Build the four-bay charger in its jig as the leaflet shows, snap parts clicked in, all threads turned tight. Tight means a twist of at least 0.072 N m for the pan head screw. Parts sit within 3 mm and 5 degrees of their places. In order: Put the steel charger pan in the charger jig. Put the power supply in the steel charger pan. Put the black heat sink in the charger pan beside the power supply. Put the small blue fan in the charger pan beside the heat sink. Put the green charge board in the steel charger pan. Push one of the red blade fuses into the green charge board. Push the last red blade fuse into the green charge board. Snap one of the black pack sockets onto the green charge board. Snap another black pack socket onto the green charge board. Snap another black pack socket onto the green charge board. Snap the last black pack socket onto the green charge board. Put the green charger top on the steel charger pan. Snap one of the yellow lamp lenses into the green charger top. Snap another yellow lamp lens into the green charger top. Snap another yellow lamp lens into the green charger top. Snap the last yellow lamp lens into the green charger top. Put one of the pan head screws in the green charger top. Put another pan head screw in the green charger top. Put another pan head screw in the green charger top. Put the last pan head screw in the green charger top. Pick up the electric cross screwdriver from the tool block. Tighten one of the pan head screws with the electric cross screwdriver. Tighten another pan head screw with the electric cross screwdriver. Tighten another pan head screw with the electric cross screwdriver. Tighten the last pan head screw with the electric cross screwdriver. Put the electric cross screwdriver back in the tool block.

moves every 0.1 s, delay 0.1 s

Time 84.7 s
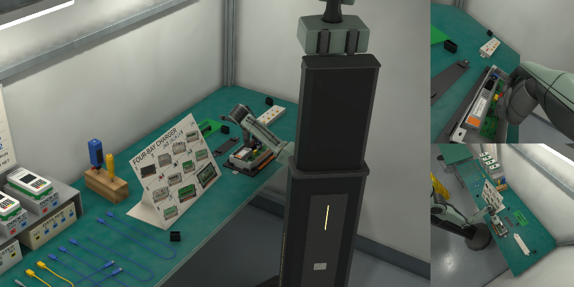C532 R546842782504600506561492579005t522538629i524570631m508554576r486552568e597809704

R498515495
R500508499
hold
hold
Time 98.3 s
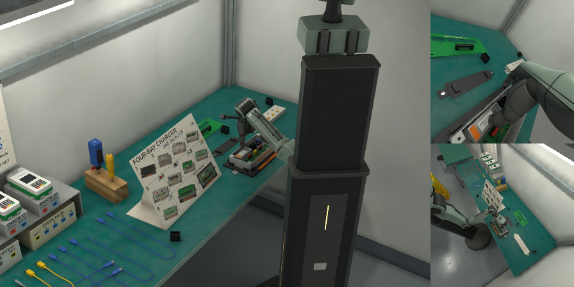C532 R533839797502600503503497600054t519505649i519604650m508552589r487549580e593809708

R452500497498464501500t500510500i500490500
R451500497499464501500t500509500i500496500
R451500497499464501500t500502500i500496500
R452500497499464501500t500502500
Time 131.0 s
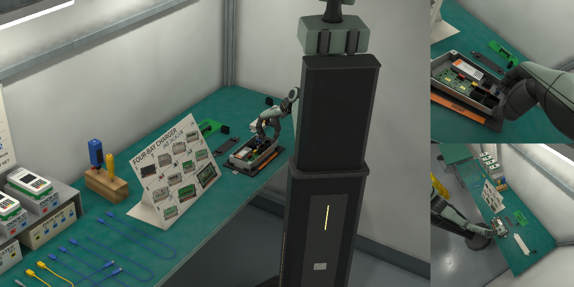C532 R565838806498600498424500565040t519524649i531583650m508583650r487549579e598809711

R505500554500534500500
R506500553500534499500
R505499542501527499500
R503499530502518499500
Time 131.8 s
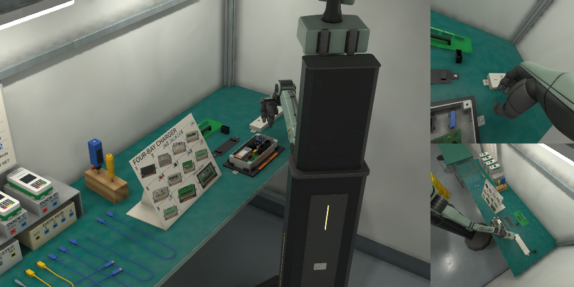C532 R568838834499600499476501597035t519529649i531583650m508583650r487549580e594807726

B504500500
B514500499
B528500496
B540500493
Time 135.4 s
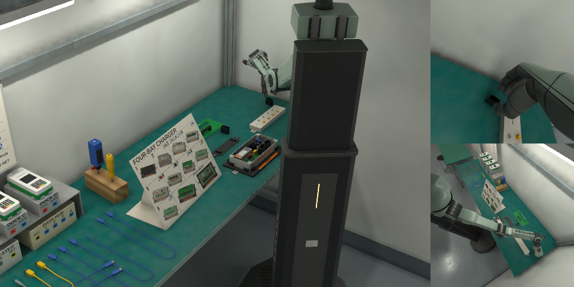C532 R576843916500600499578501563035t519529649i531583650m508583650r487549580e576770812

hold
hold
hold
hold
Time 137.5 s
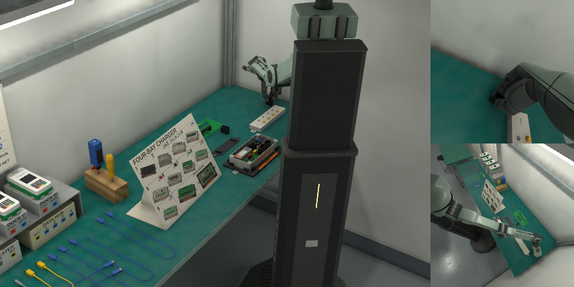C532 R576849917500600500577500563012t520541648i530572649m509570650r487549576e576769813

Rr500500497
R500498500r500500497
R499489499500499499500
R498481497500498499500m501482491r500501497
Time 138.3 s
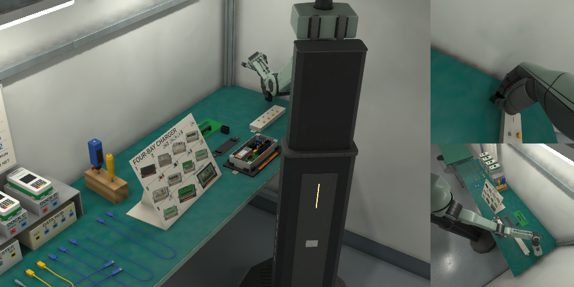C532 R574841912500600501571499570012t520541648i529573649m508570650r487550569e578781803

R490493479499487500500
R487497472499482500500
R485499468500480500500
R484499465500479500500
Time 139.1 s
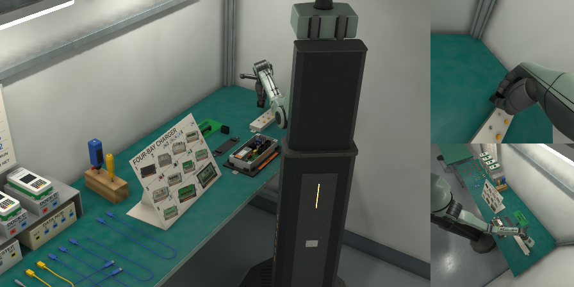C532 R561838884500600501518499598012t520541648i530573649m508570650r487551567e585802771

R493501488499492501500
hold
hold
hold
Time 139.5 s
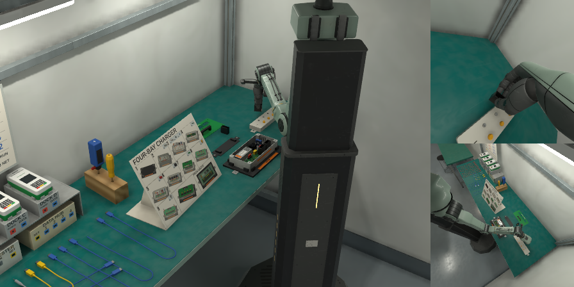C532 R558838879500600500508500600012t520541648i530573649m508570650r487552567e586803769

B499500499
B493500496
B482500491
B469500485
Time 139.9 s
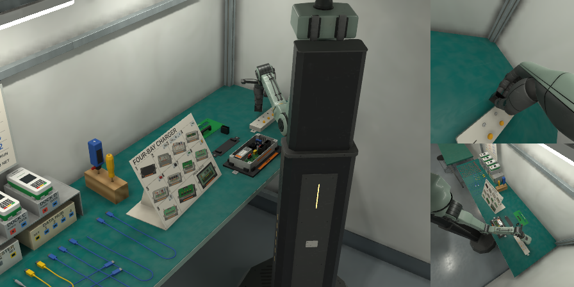C532 R560839878500600500509500600012t520541648i530573649m508570650r487552567e587803766

B459501480
B452501476
R501499499 B447501475
B446501474
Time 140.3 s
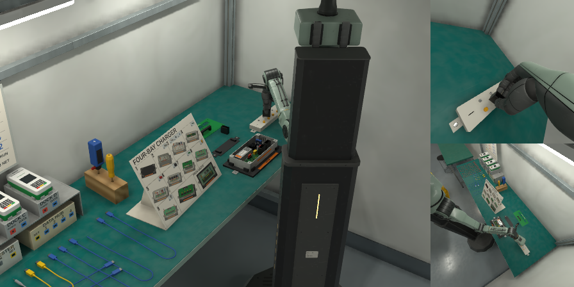C532 R571838860500600500515500599012t520541648i530573649m508570650r487552567e591803746

R500500500 B447501473
B451501475
B458501479
B467501484
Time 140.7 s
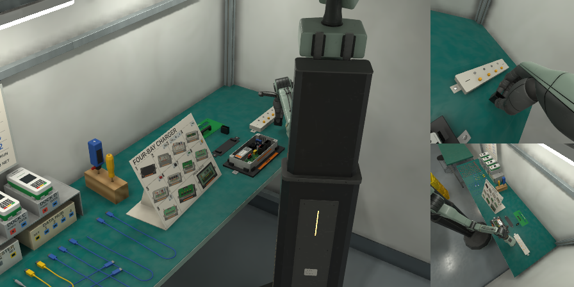C532 R583838839500600500523500597012t520541648i530572649m508570650r487552567e594803725

B478500490
B491500497
hold
hold
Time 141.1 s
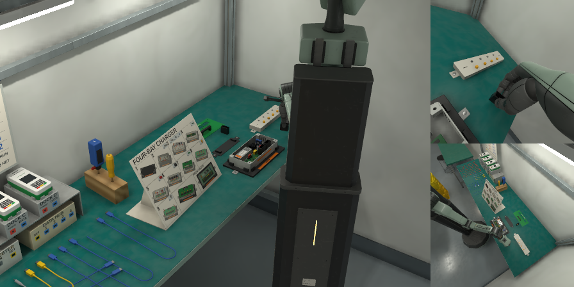C532 R587838832500600501525500597012t520541648i530573649m508570650r487552567e594803719

hold
Rt502535485i499483494
hold
hold
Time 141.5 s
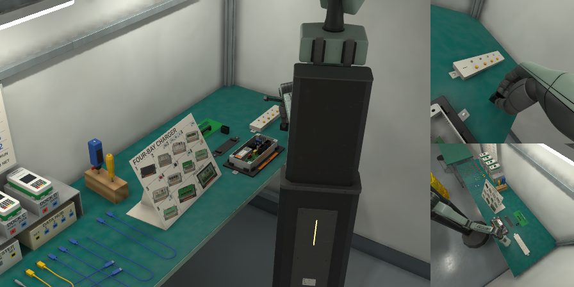C532 R587838832500600500525500597012t520540648i531572649m508570650r487552567e594803719

hold
hold
hold
R498491495500498500500
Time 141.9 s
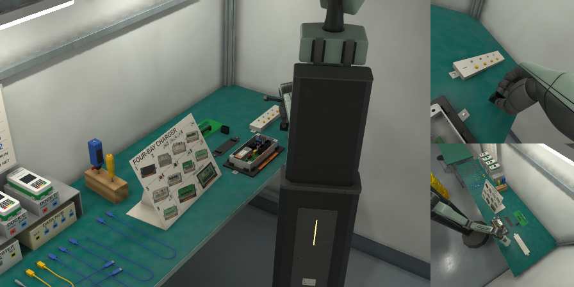C532 R587838832500600500525500597012t519540648i532572649m508570650r487552567e594803719

R495483488500495500500
R487482473500489500500
R480486458500482500500
R475492449500477500500
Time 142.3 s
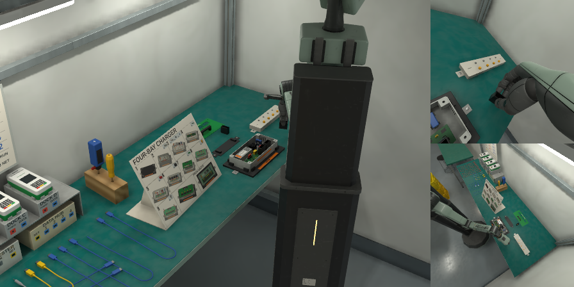C532 R583832824500600501513499599011t519540648i532572649m509570650r487552567e595806711

R472498446499474500500
R469501447499471501500
R467501449499469501500
R465501454499467501500
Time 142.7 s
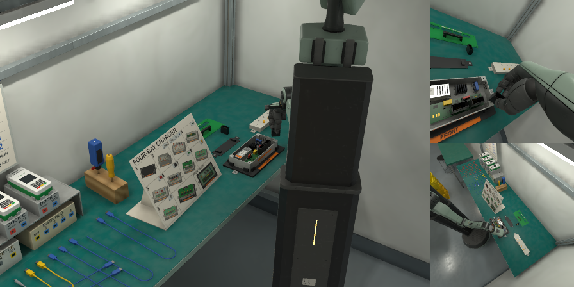C532 R570831801500600501472499596011t519540648i532572649m509570650r487552567e597809693

R465501459499465501500
R468503468498467500500
R472507478498470500500t503535485i497485494m498480490
R480514488499478501500
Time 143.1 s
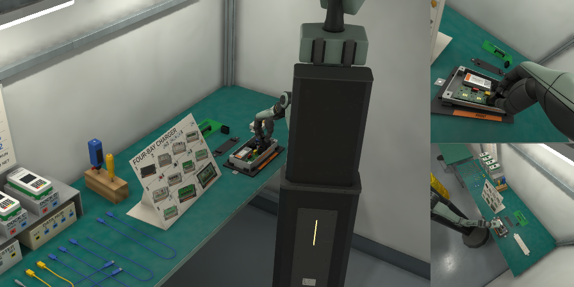C532 R556831784501600501430500571011t519540648i532572649m508570650r487552567e597809689

R488520495499487502500
R494520498499493501500
R499515499
R500508499
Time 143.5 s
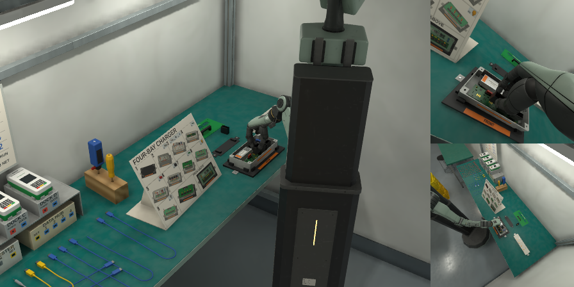C532 R551839782500600500418500557011t519540648i531572649m507570650r487552567e597809689

R500502500
hold
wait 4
R500500500500499501500
R500500500500498501500t504535485i497484493
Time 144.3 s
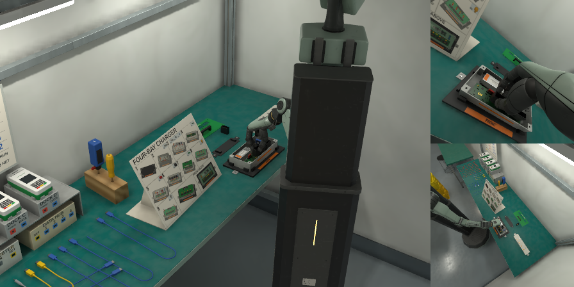C532 R551840782499600500418500557011t519540648i531572649m507570650r487552567e597809689

R500500500500497501500
R500501499500496502500
R501501499500496502500
hold
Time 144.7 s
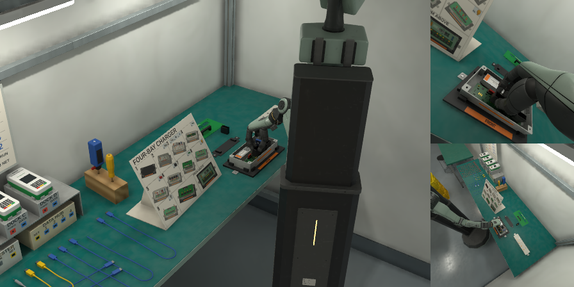C532 R551840781497600500415497553011t519540648i531572649m507570650r487552567e597809689

R500500500500499500500
R499502500
R500505500
R500508500
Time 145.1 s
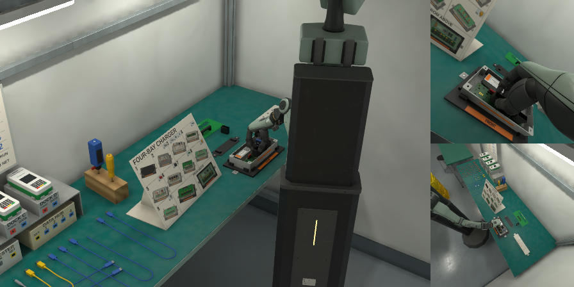C532 R551841781497600500414497551011t519540648i531572649m507570650r487552567e597809689

R500510500
R500510499
R501509499
R501512498500500500500
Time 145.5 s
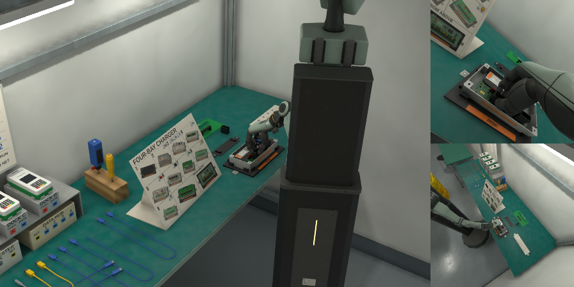C532 R551844781496600500414497551011t519540648i531572649m507570650r487552567e597809688

R501512499
R501511499t505536484i497484494m500481490
hold
hold
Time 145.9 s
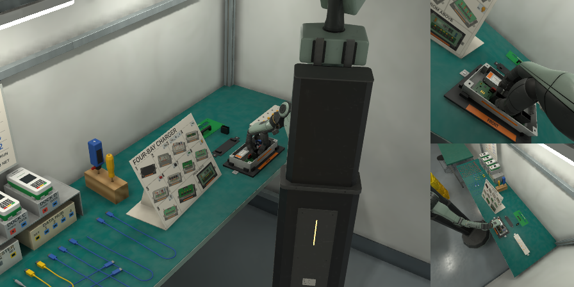C532 R551844781496600501414496551011t520541648i531572649m509570650r487552567e598809688

R500505499t503527490i498488496m497485494
R499499500t500509497i499496498m498495498
R499498500t499499500i500500499m499500500
Rt500499500i500500499
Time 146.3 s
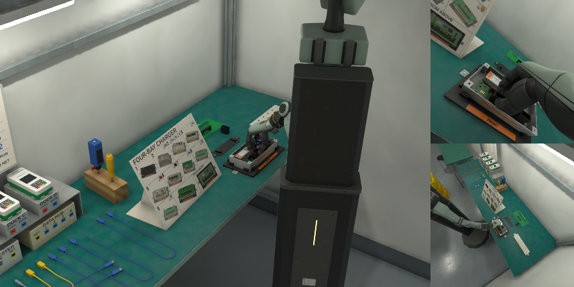C532 R551844782497600500414497551013t520540648i531573649m509571650r487552567e597809689

Ri500501500m501500500
Rt500499500m500500499
Rt500497500i500502500m500502499
Rt500492500i500507500m500508499r500499504
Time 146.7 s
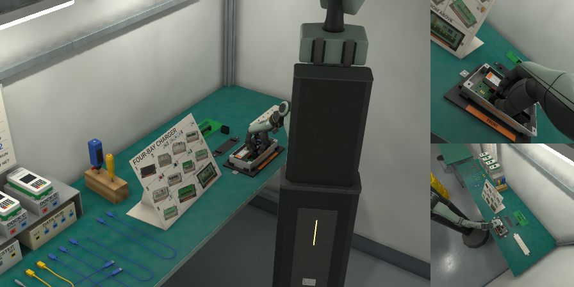C532 R551844782497600500414497551016t520539648i531575649m509573650r487552567e597809689

Rt499487500i500512500m499513499r500497507
R501498500t499486501i500509501m499510500r500497509
R501491499t499485501i500504501m499504500r500498508
R501484500500501500500t499486502i500499501
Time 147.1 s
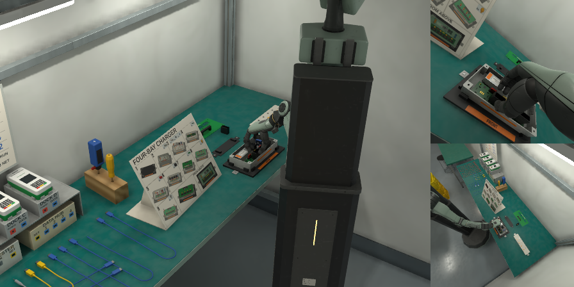C532 R551843782496600500414497551033t520534647i531586650m508585649r487549575e597809689

R497484506500505500500t500492501i500497500r500500503
R492488515500510500500t500503500r500500502
R485495527499519500500t501506500
R480498538499528499500t501506500
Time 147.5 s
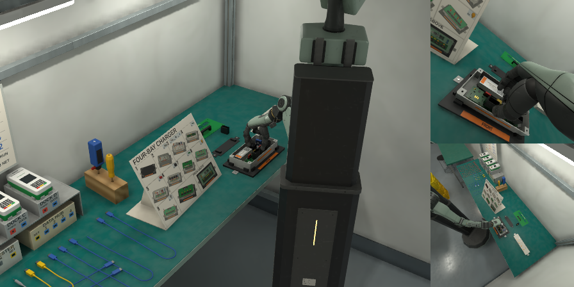C532 R549837786496600500421497561040t519524649i531583650m508584649r487548579e596809694

R477499542499531499500
R476500543500532499500
R477500543501532499500
R477499542501531500500
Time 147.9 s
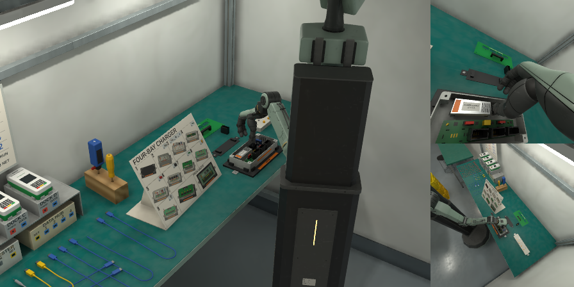C532 R539837804498600499458500591036t520529649i531583650m508584649r487548580e588806707

R476499542501531500500
R477499541501530499500
R479499539501529499500
R481500534501526499500
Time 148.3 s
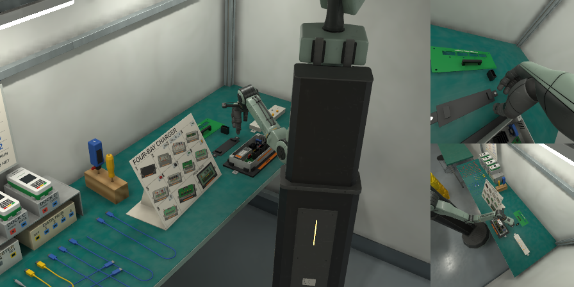C532 R529837823498600499503501600036t520529649i531583650m508584649r487548580e574798723

R483500529501522499500
R485500527501520499500
R487502525501518499500
R489506521501515499500
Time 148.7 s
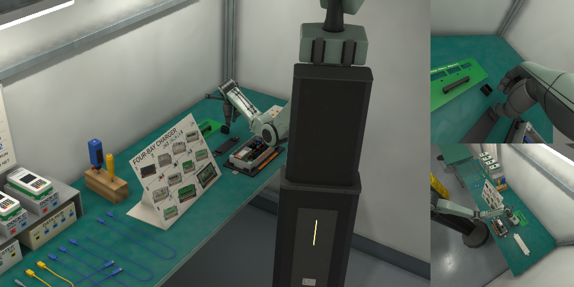C532 R521837836499600500536500593036t520529649i531583650m508584649r487548580e562786736

R491510516500513500500
R492510514500511500500
R495511509501507500500
R499512504501503500500
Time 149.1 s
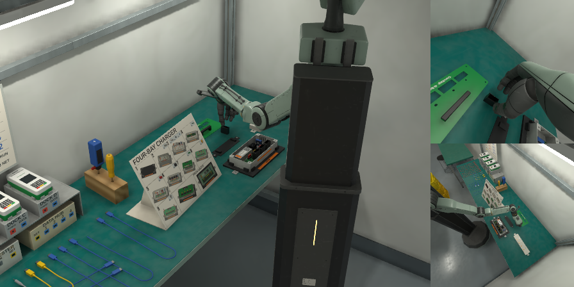C532 R517841843500600500553500585036t520529649i531583650m508584649r487548580e555776745

R501508500
R500502500
hold
hold
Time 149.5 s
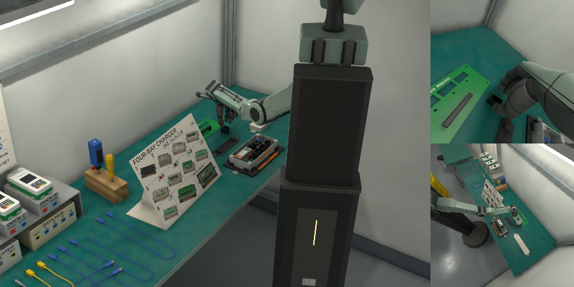C532 R517844843500600500554500584036t520529649i531583650m508584649r487548580e554775745

hold
hold
hold
R501505500t500503500i500497500m500498500
R501511500500499499500t500505500i500495500m500496500
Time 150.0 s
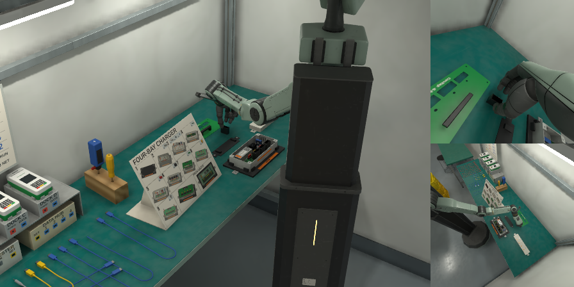C532 R517845843500600500554500584035t520529649i531583650m508584649r487548580e554775745

R500512500i500495500
R499510500t500505500i500495500m500496501
Rt499504500i500495500m500496501
R500501500t499504500i500495500m500495500
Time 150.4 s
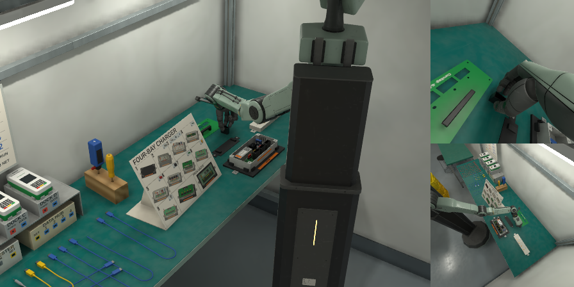C532 R517849843501600500553499585023t520535649i531576650m508579650r487548580e553774746

Rt500504500i500495500m500494500
Rt500505500i500495500m500494500
Rt500505500i500495500m500495500
Rt500501499i500499499m500499499
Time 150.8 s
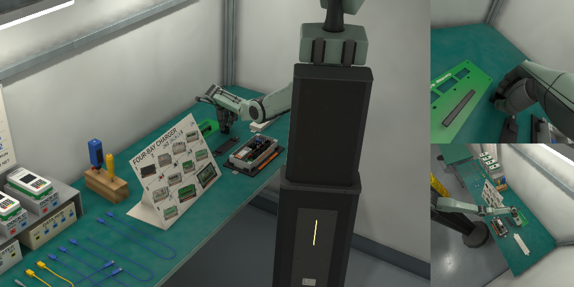C532 R517849843500600501553499585015t519538649i531572651m508573651r487548580e553774746

Rt502515495i498493497m499494496r500500498
Rt503529489i497487495m499487494r500500496
Rt505538484i497482493m499483492
Rt505536484r500500496
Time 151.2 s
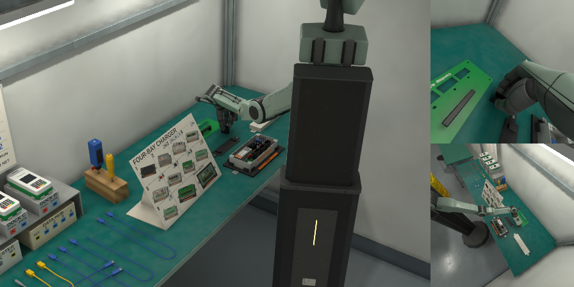C532 R517849843500600500553499585012t519541648i531571650m508572649r487548576e553774746

Ri497481493m499483492r500500497
Rr500500497
R501498500t504535485r500501497
R501489499
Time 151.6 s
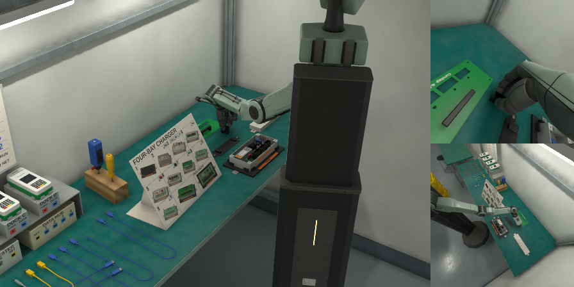C532 R517849843500600501553499585011t520541648i531571650m509572650r487549573e554774746

R502479498499499500500r500501497
R506477494499496500500
R511480490500494500500i496481492r500501497
R513483487500493500500
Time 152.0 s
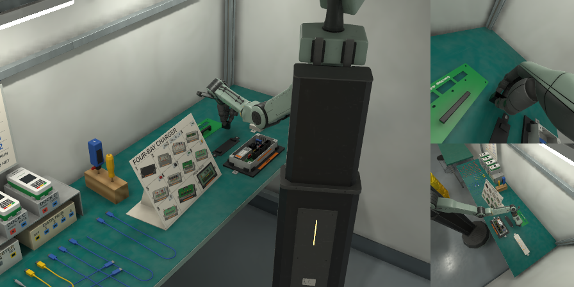C532 R520840841500600500548500587011t520541648i531571650m508572650r487550569e558781741

R513482487500492500500
R514485483500489500500r500502499
R516490478499486500500
R519492474499485499500
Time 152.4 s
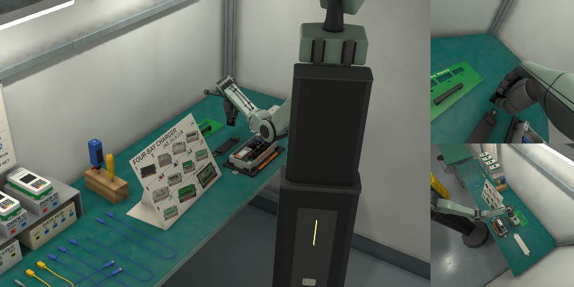C532 R526833833500600500533500594011t519541648i530571650m508572650r487552568e567791732

R520492474500485500500
R519495468500482500500
R519498461499477500500
R519499456499474500500
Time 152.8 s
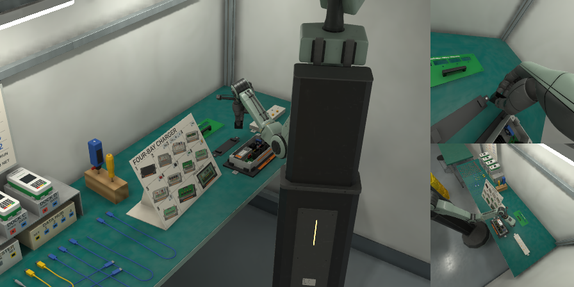C532 R535831819500600501505499600011t519541648i530571650m508572650r487552567e579801717

R518499448500470500500
R516501441499466500500
R513501439499464500500
R510501441499463500500
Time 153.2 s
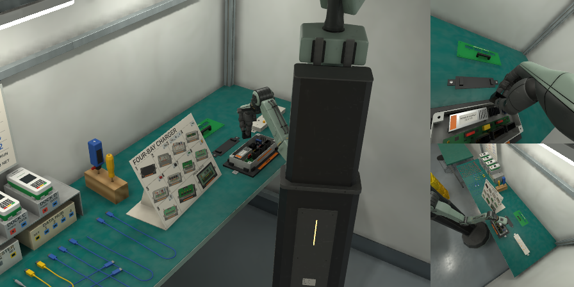C532 R542830794500600501457499590011t519541648i530571650m508572650r487552567e592808697

R507503446499465500500
R505507453499468500500
R504515467499476500500
R502522481498485500500
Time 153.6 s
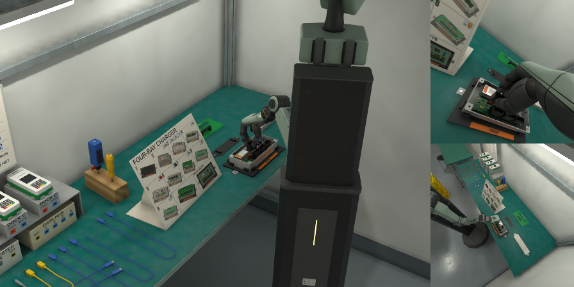C532 R545833774500600502421498562011t519541648i530571650m508572650r487552567e598809684

R501521491498493500500
R500515497
R500507500
hold
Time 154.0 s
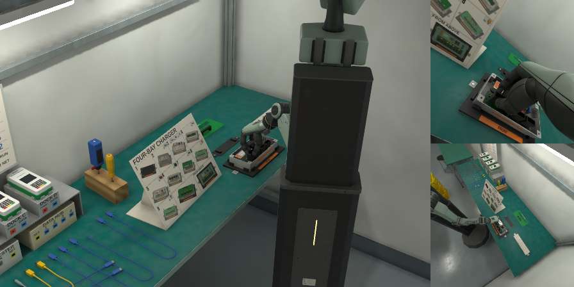C532 R545840772500600501418499557011t519541648i530571650m508572650r487552567e599809681

hold
R500500500
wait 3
R500501500500500501500
R500501500499500503500
R500501500499501503500
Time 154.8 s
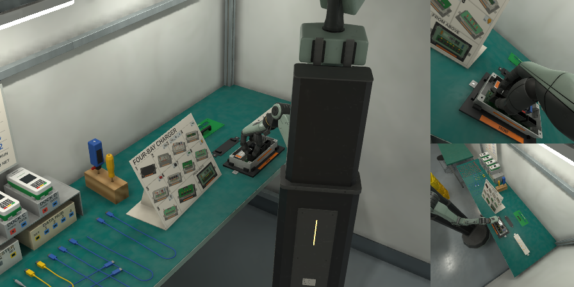C532 R545840772498600500418498557011t519541648i530571650m508572650r487552567e599809681

R501501500499501502500t503534485
R501501499
R500502499500500501500
R500505500
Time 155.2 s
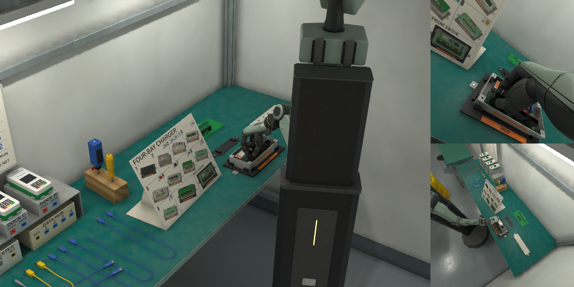C532 R545841772495600499418497558011t519541648i530571650m508572650r487552567e599809680

R500509500
R500510500
R500510499
R501509499
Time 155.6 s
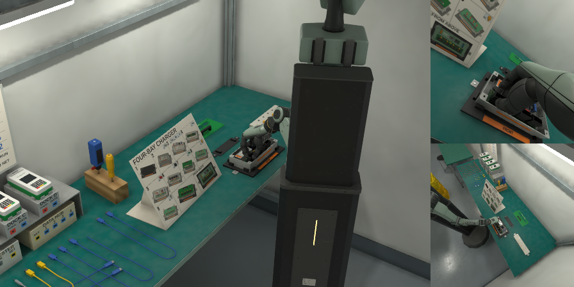C532 R545844772495600500418496557011t519541648i530571650m508572649r487552567e600809679

R501512498
R501513499
Rt505535485
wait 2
R501505500t502518494i499490497m499491497
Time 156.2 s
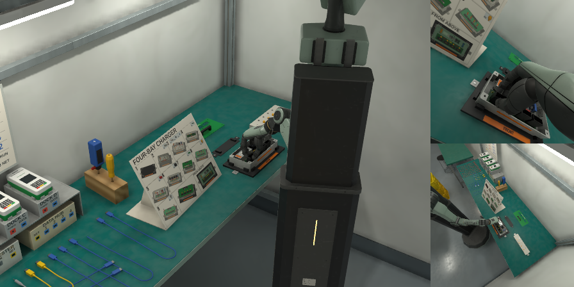C532 R545844772494600500418495557011t519541648i530571650m508572649r487552567e600809679

R500500500t499500500i500499500m500499500
R500499500t500499500i500501500m500500499
Rm500501500
R501499500t500500499
